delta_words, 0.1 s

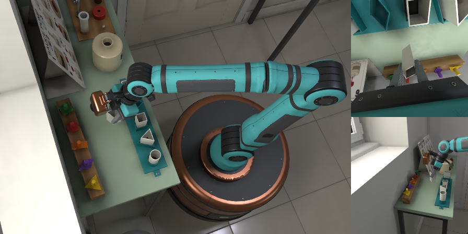R -9 1293 525, -35 92 -18, 46 0 -89, 28. Camera 1401, 15 91 38, 99 -16 0

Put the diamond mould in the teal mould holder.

R right 30 up 5 away 31 ccw 11 tipright 1 close 8
